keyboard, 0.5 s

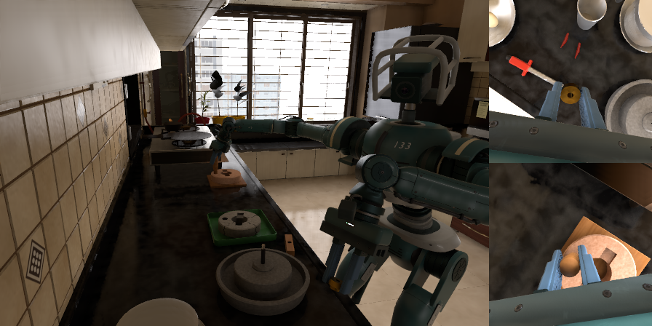R -144 444 1552, -36 91 22, 52 0 85, 23. L 171 366 505, -31 92 -23, -61 -1 79, 27. Base. Camera 552, 0 28 96, 100 -1 0

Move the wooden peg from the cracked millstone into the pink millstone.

R> f12 x23 L> x27
